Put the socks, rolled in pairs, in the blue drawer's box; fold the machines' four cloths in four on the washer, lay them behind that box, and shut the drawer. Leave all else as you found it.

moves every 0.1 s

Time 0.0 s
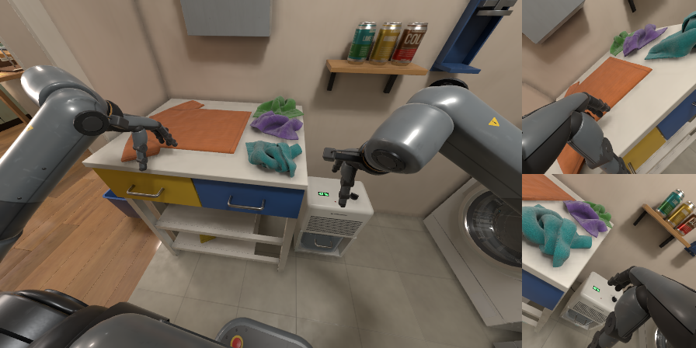C543 R552582326500600500527500596096t517487622i529606624m506607625r482607621e618561257 L425574350500600501474501403096t517513622i529394623m506393625r482393621e379577263 E515543

hold
E492499
E471495
E440490
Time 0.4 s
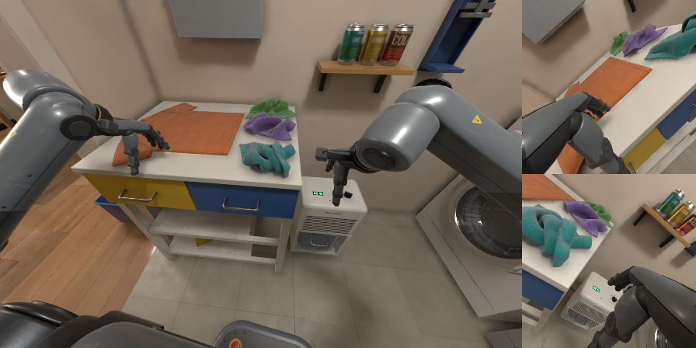C542 R545582329500600500520500598096t517487622i529606624m506607625r482607621e615561265 L418574345500600501480501402096t517513622i529394623m506393625r482393621e377578255 E511542

E407485
E379481
E360478
E351476
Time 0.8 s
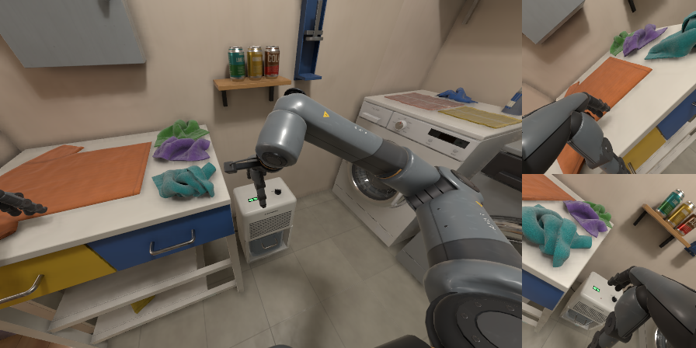C537 R488584338500600500469500595096t517487622i529606624m506607625r482607621e581563317 L370576288500600501532501405096t517513622i529394623m506393625r482393621e380579190 E481538

E353476
E366478
E389482
E421488
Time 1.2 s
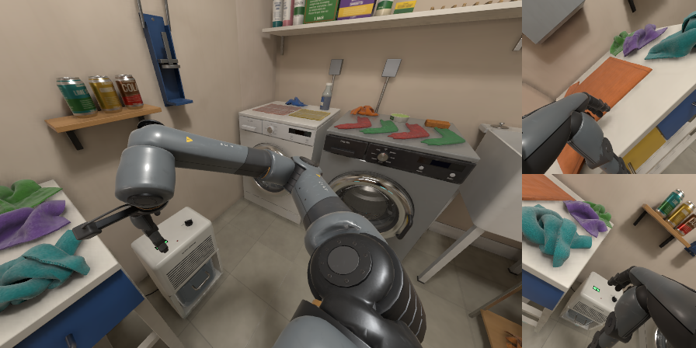C532 R430586314500600500423500563096t517487622i529606624m506607625r482607621e520565346 L357578208499600500578501437096t517513622i529394623m506393625r482393621e418582131 E449532

E455493
hold
hold
hold
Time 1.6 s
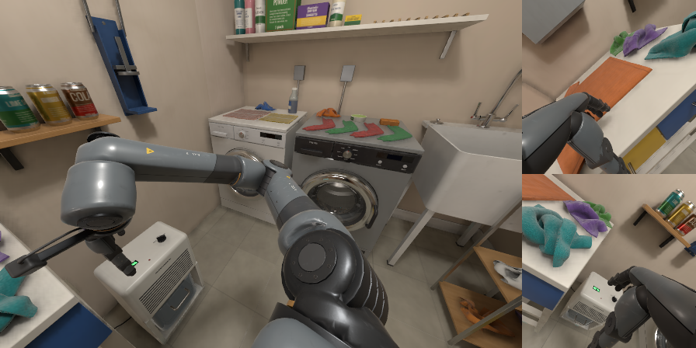C531 R421587306500600500416500555096t517487622i529606624m506607625r482607621e507566348 L360579193499600500584501446096t517513622i529394623m506393625r482393621e429582123 E443531

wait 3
E496500
E476500
E446500
E417500
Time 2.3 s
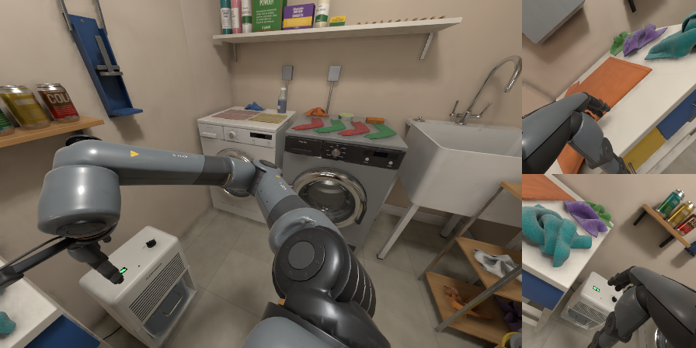C531 R414587299500600500412500547096t517487622i529606624m506607625r482607621e496566348 L363579181499600500589501453096t517513622i529394623m506393625r482393621e438582117 E438531

E404500
E413500
E442500
hold
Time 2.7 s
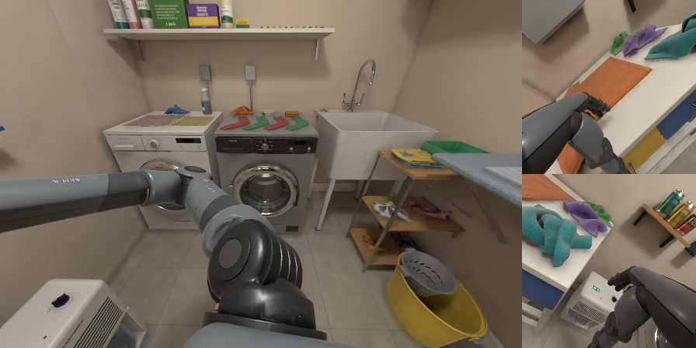C531 R394587266500600500401500515096t517487622i529606624m506607625r482607621e455566340 L387579138499600500599501486096t517513622i529394623m506393625r482393621e478582103 E418531

hold
hold
hold
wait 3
E508501
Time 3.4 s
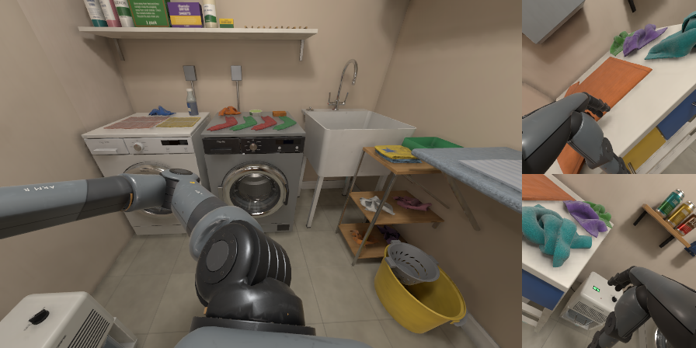C531 R392587259500600500400500508096t517487622i529606624m506607625r482607621e448566337 L392579131499600500600501492096t517513622i529394623m506393625r482393621e486582102 E414531

E523502
E543503
E566504
E588506
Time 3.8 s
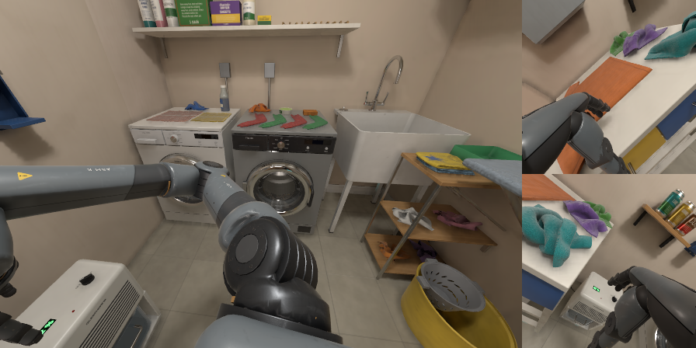C532 R401587280500600500404500528096t517487622i529606624m506607625r482607621e471565345 L376578154499600500596501473096t517513622i529394623m506393625r482393621e462582107 E426532

E609507
E628509
E645510
E659511
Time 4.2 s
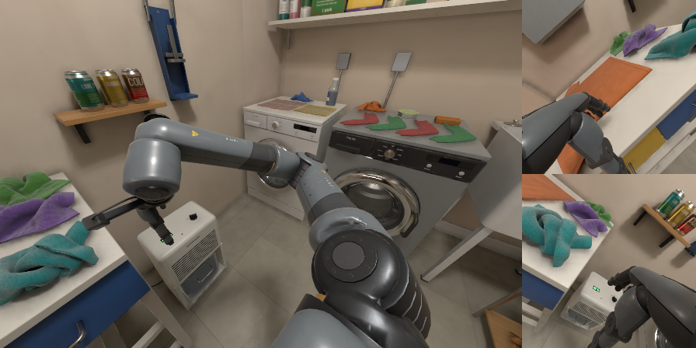C534 R445586324500600500434500575096t517487622i529606624m506607625r482607621e539564342 L356577231499600500567501425096t517513622i529394623m506393625r482393621e404581145 E458535

E670511
E678512
E682512
E684512
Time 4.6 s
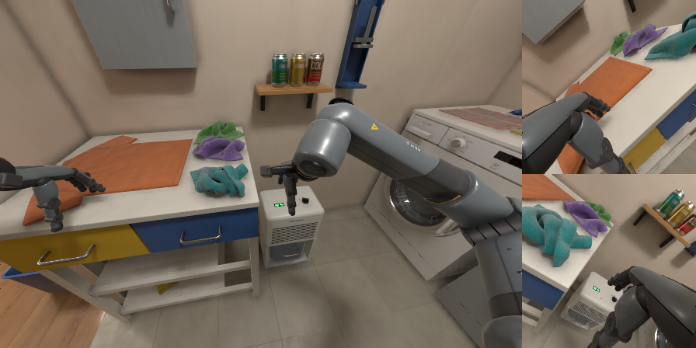C537 R529584334500600500505500600096t517487622i529606624m506607625r482607621e608563281 L401576330500600501495501400096t517513622i529394623m506393625r482393621e374580236 E503537

E681512
E676512
E666511
E654510
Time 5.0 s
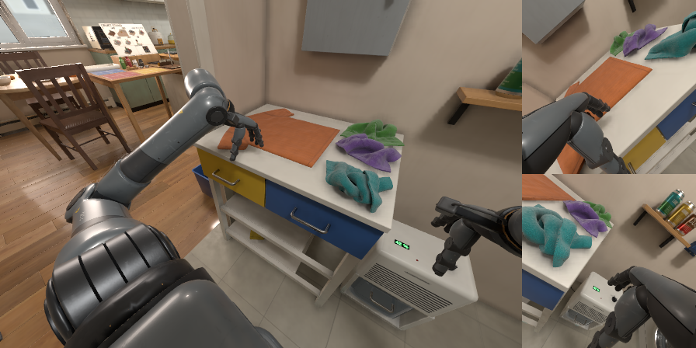C540 R595583284500600500573500568096t517487622i529606624m506607625r482607621e616562190 L500575370500600501427501431096t517513622i529394623m506393625r482393621e416578320 E547540

E640509
E622508
E603507
E581506
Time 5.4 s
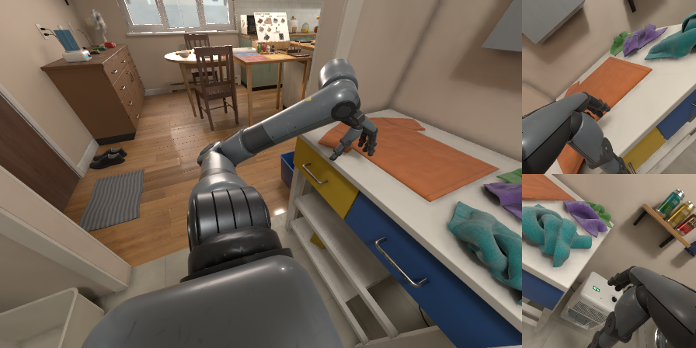C542 R611582227500600500598500522096t517487622i529606624m506607625r482607621e581561137 L572574350501600500403501478096t517513622i529394623m506393625r482393621e474578349 E577542

E557504
E534502
hold
hold
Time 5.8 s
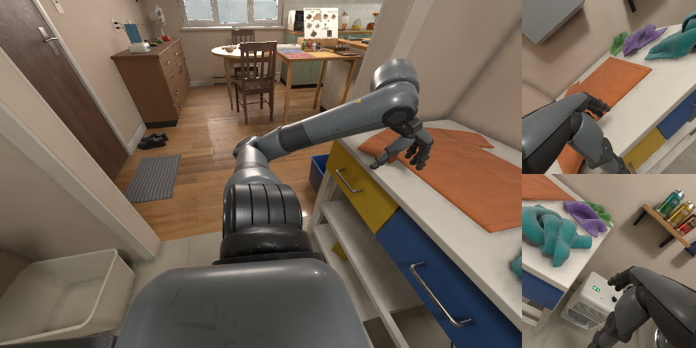C543 R610582210500600500600500507096t517487622i529606624m506607625r482607621e566561125 L590574337501600500400501493096t517513622i529394623m506393625r482393621e493577352 E586543

hold
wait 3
E499500
E488501
E468502
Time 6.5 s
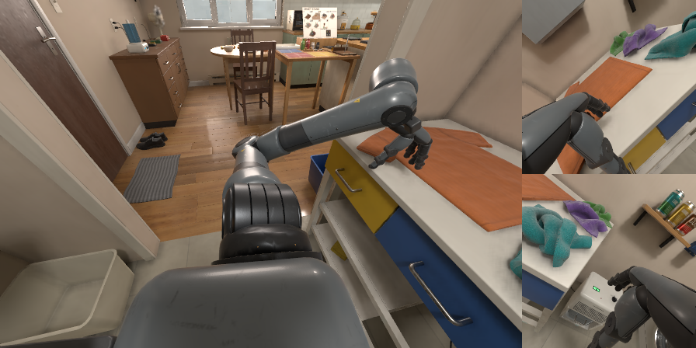C543 R610582213500600500600500509096t517487622i529606624m506607625r482607621e568561127 L588574339501600500400501491096t517513622i529394623m506393625r482393621e490577352 E585543

E440504
E410505
E383507
E362508
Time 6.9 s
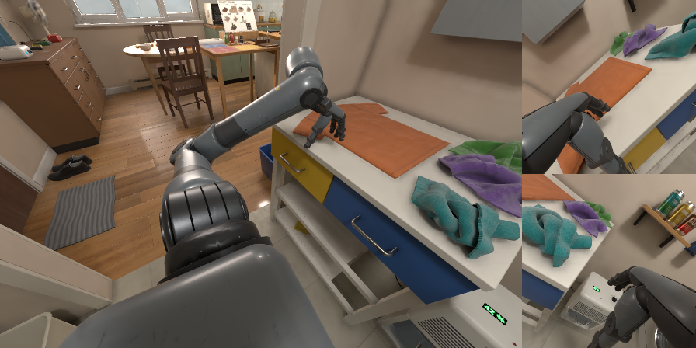C544 R609582249500600500592500540096t517487622i529606624m506607625r482607621e597560154 L548573362500600500409501460096t517513622i529394623m506393625r482393621e451577343 E566544

E346509
E337509
E336509
E342509
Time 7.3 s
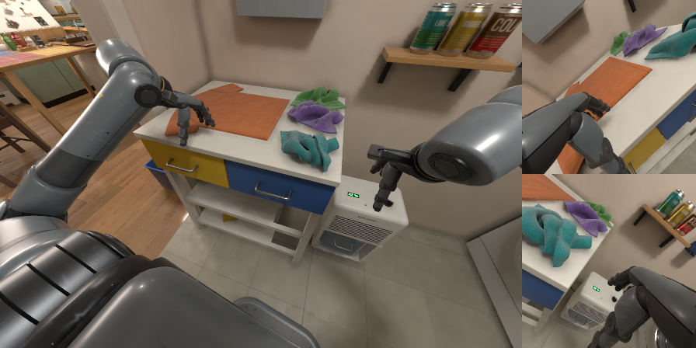C546 R562581320500600500537500593096t517487622i529606624m506607625r482607621e620559244 L440572358500600501463501407096t517513622i529394623m506393625r482393621e384576277 E521547

E356508
E376507
E401506
E431504
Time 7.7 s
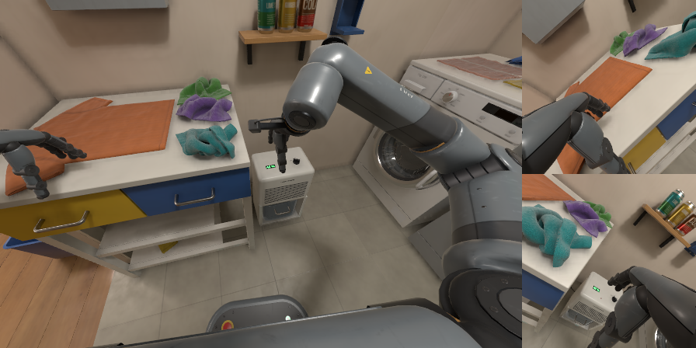C548 R507580340500600500485500599096t517487622i529606624m506607625r482607621e595559304 L382572310500600501515501401096t517513622i529394623m506393625r482393621e375575212 E491548

hold
hold
hold
hold
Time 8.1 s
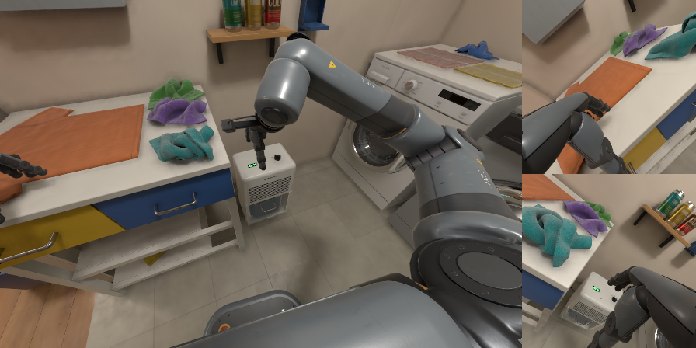C548 R497580340500600500476500597096t517487622i529606624m506607625r482607621e588559312 L375572300500600501524501403096t517513622i529394623m506393625r482393621e377575201 E486549

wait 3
R500499500 L500499500
R500495500e500496500 L500495500e500496500
R500489500e500489500 L500489500e500489500
R500483500e500483500 L500483500e500483499
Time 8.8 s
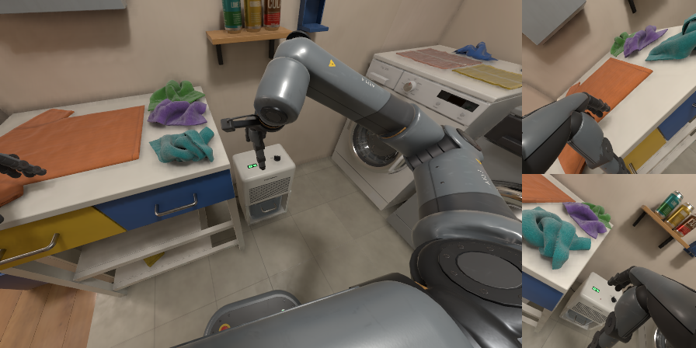C548 R497580340500600500476500597096t517487622i529606624m506607625r482607621e588559312 L375571300500600501524501403096t517513622i529394623m506393625r482393621e377575201 E486549

R500478500e500479500 L500478499e500479500
R500474500e499476501 L500474500e499476502
R500475500e500477501 L500475500e499477502
R501478500e500479500 L500478500e499479501
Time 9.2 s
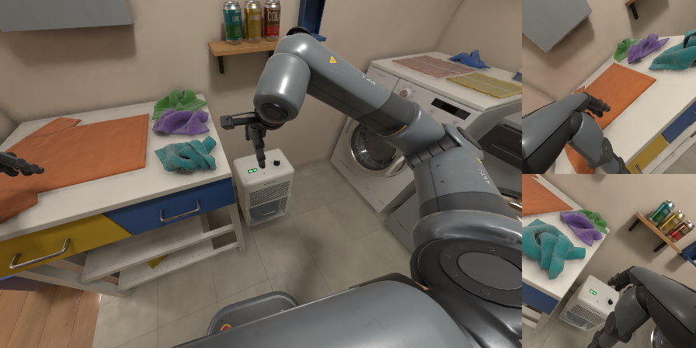C548 R496578341500600500476500597096t517487622i529606624m506607625r482607621e588558313 L375570300500600501524501403096t517513622i529394623m506393625r482393621e377574202 E486549

R501481500e500481500 L500481500e500481500
R500481500e500481500 L501481500e500481500
R500482500e500481500 L501482500e501481499
R500480500e500480500 L500480500e500480499
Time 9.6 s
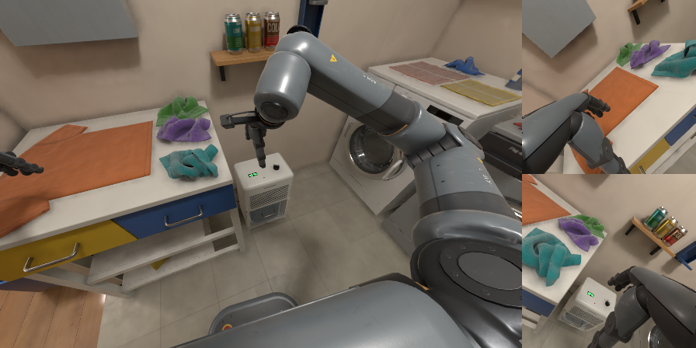C548 R497578341500600500476500597096t517487622i529606624m506607625r482607621e588558313 L375570300500600501524501403096t517513622i529394623m506393625r482393621e377574202 E486549

R500481500e500481500 L500481500e500481500
R500481500e500481500 L500481500e500481500
R500481500e500481500 L500481500e500481500
R500481499e500481500 L500481500e500481500
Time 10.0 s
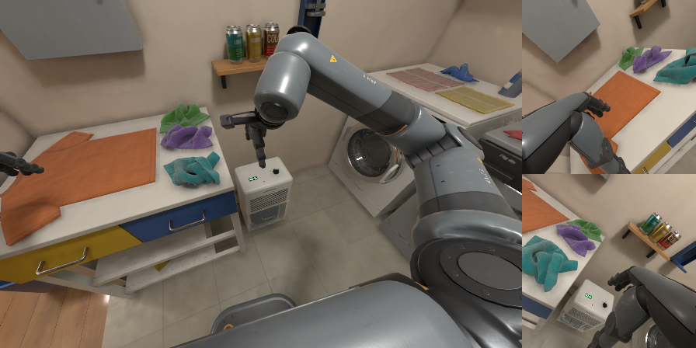C548 R497578341500600500476500597096t517487622i529606624m506607625r482607621e588558313 L375570300500600501524501403096t517513622i529394623m506393625r482393621e377574202 E486549

R500482499e500482500 L500482500e500482500
R500484500e501483499 L500483500e501483499
R500488500e502484499 L500488500e502485497
R500494500 L500494500e501490497
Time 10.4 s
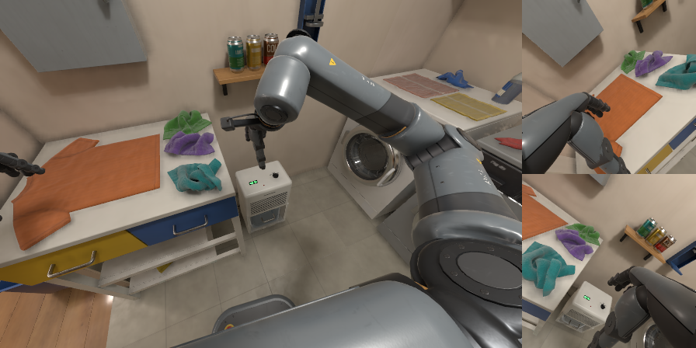C548 R497580340500600500476500597096t517487622i529606624m506607625r482607621e588558312 L375571300500600501524501403096t517513622i529394623m506393625r482393621e377575202 E486549

L500499499e501498499
hold
hold
hold
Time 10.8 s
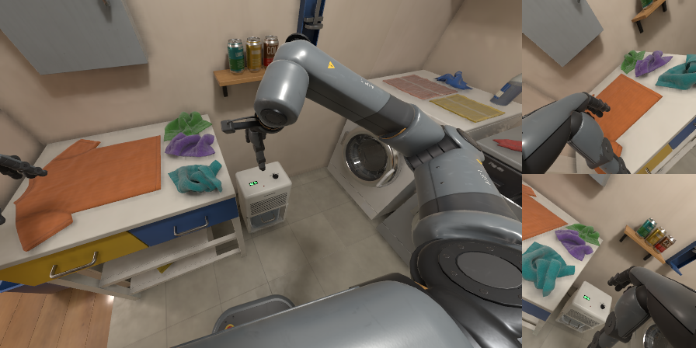C548 R497580340500600500476500597096t517487622i529606623m506607625r482607621e588559312 L375572299500600501524501403096t517513622i529394623m506393625r482393621e377575201 E486549

hold
B500500502
B502500507
B503500515
B504500523
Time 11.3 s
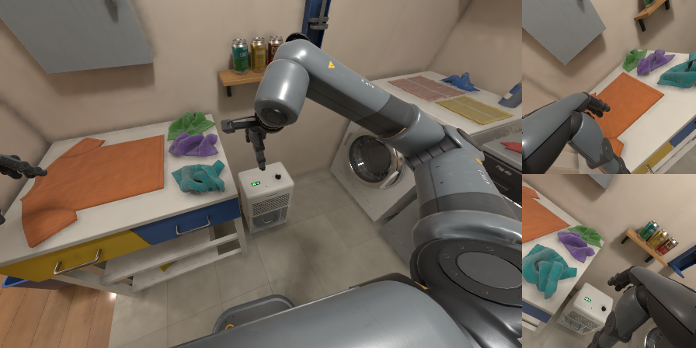C548 R496580340500600500476500597096t517487622i529606624m506607625r482607621e589558311 L375572299500600500524501403096t517513622i529394623m506393625r482393621e377575202 E486549

B505500529
B507500534
B508500539
L499500500 B509500544
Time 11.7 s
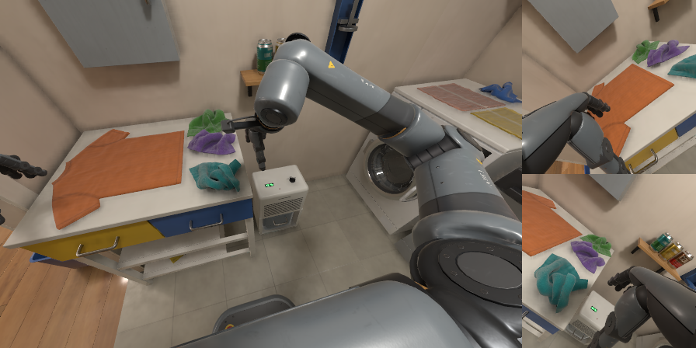C548 R497580340500600500476500597096t517487622i529606623m506607625r482607621e590559310 L375572299500600500524501403096t517513622i529394623m506393625r482393621e377575203 E486549

R499500500 B510500549
B511501555
L500500499 B512501560
B513501564
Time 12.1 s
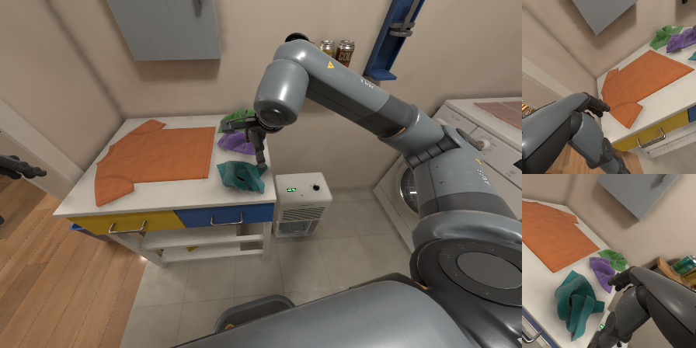C548 R496580340500600500476500597096t517487622i529606623m506607625r482607621e590559310 L375572299500600501524501403096t517513622i529394623m506393625r482393621e377576203 E486549

B514501567
B515501572
R499499500 B515501575
L499500499 B516501578
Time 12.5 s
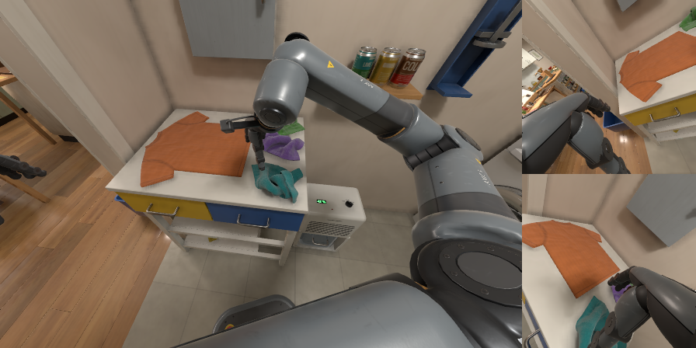C548 R496580340500600500476500597096t517487622i529606623m506607625r482607621e591558309 L375572299500600500524501403096t517513622i529394623m506393625r482393621e377576204 E486549

B516501580
B517501583
B517502584
B517502585
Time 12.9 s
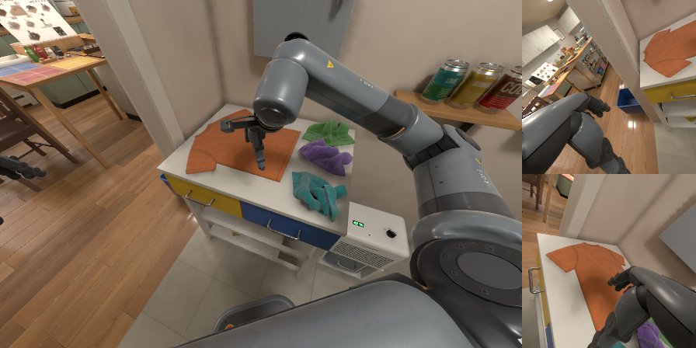C548 R496580340500600500476500597096t517487622i529606623m506607625r482607621e591558309 L375572299500600500524501403096t517513622i529394623m506393625r482393621e377576204 E486549

B517502585
B517502584
B517502583
B517502581
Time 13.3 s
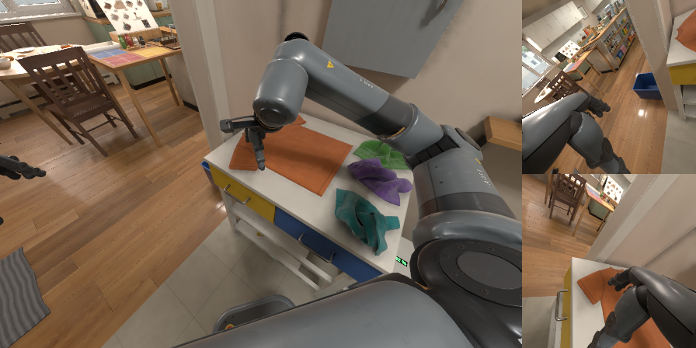C548 R496580340500600500476500597096t517487622i529606623m506607625r482607621e591558309 L375572299500600501524501403096t517513622i529394623m506393625r482393621e377576204 E486549

B517502579
B516502578
B515502576
R500500499 B514502573
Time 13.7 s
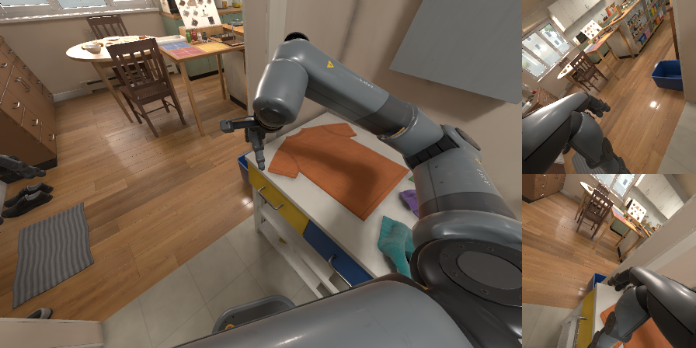C548 R496580340500600500476500597096t517487622i529606623m506607625r482607621e591558309 L375572299500600501524501403096t517513622i529394623m506393625r482393621e377576204 E486549

B514502569
B514501565
B513501560
B511501556
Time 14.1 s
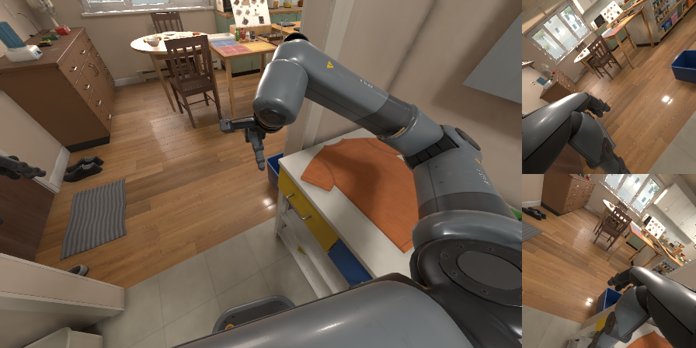C548 R496580340500600500476500597096t517487622i529606624m506607625r482607621e590558310 L375572299500600501524501403096t517513622i529394623m506393625r482393621e377576203 E486549

L501499500 B510501553
R501499499 B509501548
B508501543
B507501537
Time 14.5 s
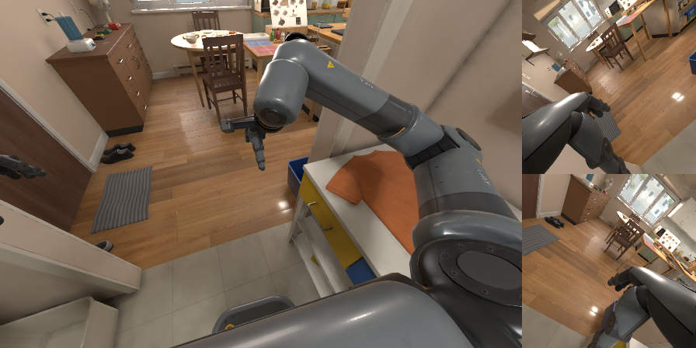C548 R496580340500600500476500597096t517487622i529606623m506607625r482607621e589558311 L375572299500600501524501403096t517513622i529394623m506393625r482393621e377576202 E486549

R501500500 B506501531
B505501524
L501500501 B504501518
R501500500 B502501512
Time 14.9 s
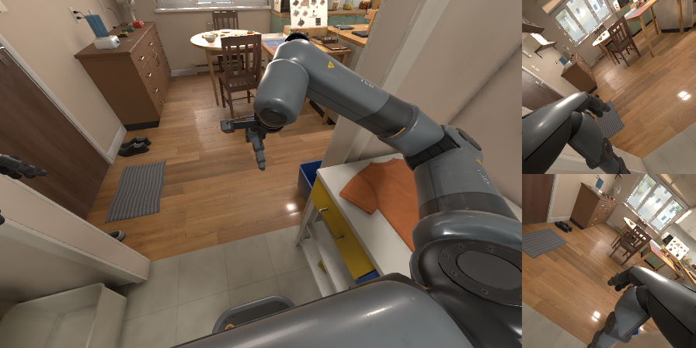C548 R496580340500600500476500597096t517487622i529606623m506607625r482607621e588558312 L375572299500600501524501403096t517513622i529394623m506393625r482393621e377575202 E486549

B501501506
B498501503
B491501501
B482501501
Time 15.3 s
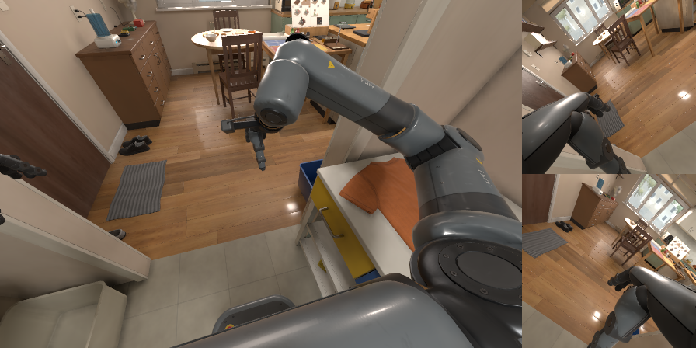C549 R497581340500600500476500597096t517487622i529606623m506607625r482607621e588558313 L375572299500600500524500403096t517513622i529394623m506393625r482393621e377575201 E486549

B474501504
B467500508
B460500510
R500499499 B454500509
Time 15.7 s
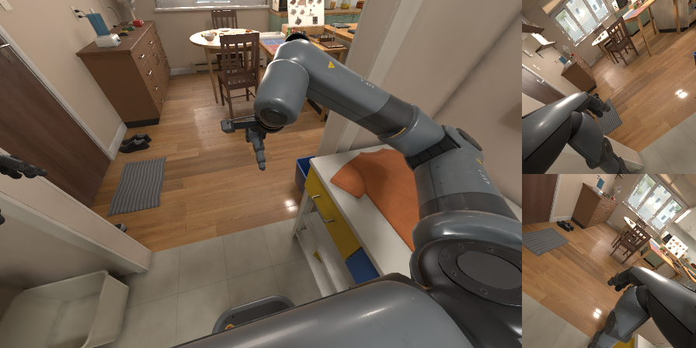C548 R497580340500600500476500597096t517487622i529606623m506607625r482607621e588558314 L375572299500600500524500403096t517513622i529394623m506393625r482393621e377575203 E486549

B448499508
B443499508
B438499507
L500499499 B434499505
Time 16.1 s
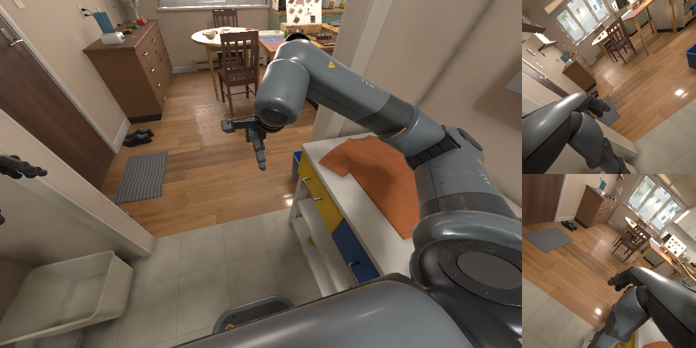C548 R497580340500600500476500597096t517487622i529606623m506607625r482607621e587558316 L375572299500600500524500403096t517513622i529394623m506393625r482393621e376575205 E486549

B432498505
B431498504
B430498502
B430498500
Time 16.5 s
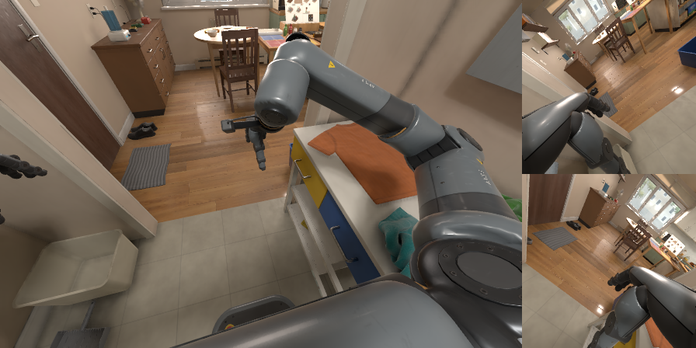C548 R497580341500600500476500597096t517487622i529606623m506607625r482607621e587558316 L375572299500600501524501403096t517513622i529394623m506393625r482393621e376575205 E486549

B431499499
B434499498
B437499498
B441499499
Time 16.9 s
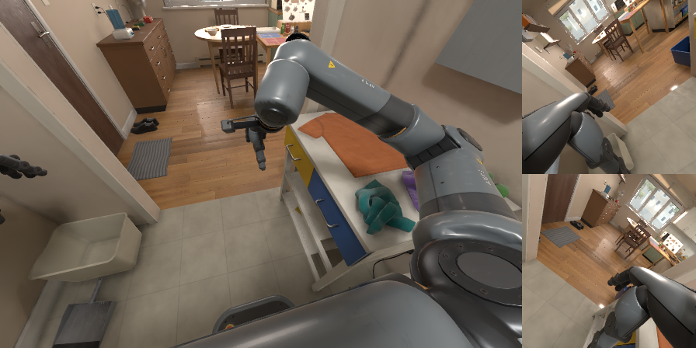C548 R497580341500600500476500597096t517487622i529606623m506607625r482607621e587558316 L375572300500600501524501403096t517513622i529394623m506393625r482393621e376575205 E486549

B446499498
B451499498
B457499498
B465499498
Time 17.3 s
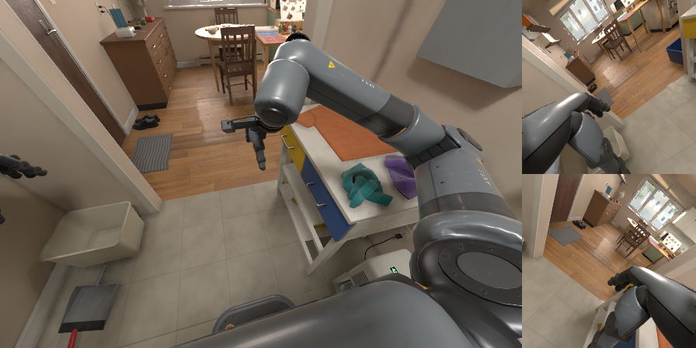C548 R497580341500600500476500597096t517487622i529606623m506607625r482607621e588559315 L375572300500600501524501403096t517513622i529394623m506393625r482393621e377575204 E486549

B473499498
B480499498
B487499498
hold
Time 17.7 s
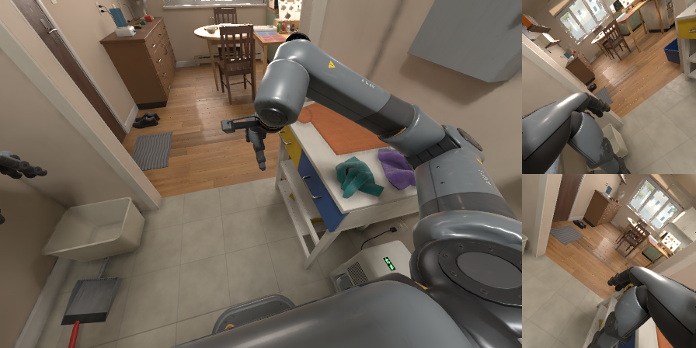C548 R497580341500600500476500597096t517487622i529606623m506607625r482607621e588558313 L375572300500600501524501403096t517513622i529394623m506393625r482393621e377575202 E486549

hold
hold
hold
hold
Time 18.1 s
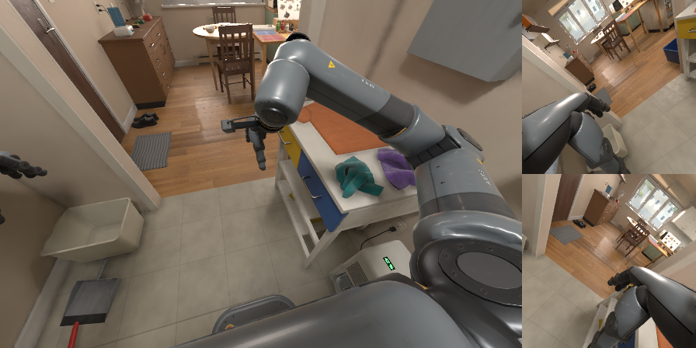C548 R497580340500600500476500597096t517487622i529606623m506607625r482607621e588558312 L375572299500600500524500403096t517513622i529394623m506393625r482393621e377575201 E486549

hold
hold
hold
hold
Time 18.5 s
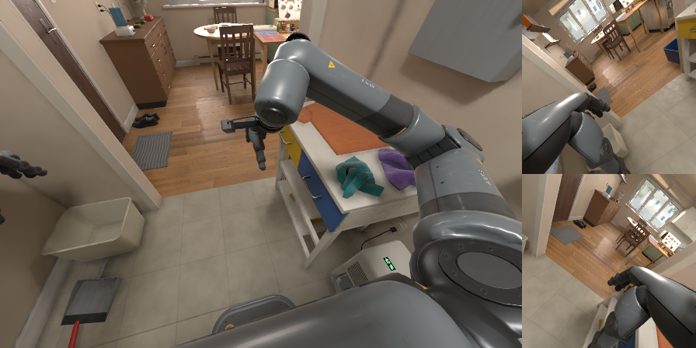C548 R497580340500600500476500597096t517487622i529606623m506607625r482607621e588558312 L375572299500600501524501403096t517513622i529394623m506393625r482393621e377575201 E486549

hold
R521497496 L518506506503506499500t500497501i500503501m500503500r500503500 B500500500
R542493494 L535512514505511498500t500492502i499508501m500509500r501509500
R551492492 L543513516506513498500t500489501i499511501m500512500r501512500
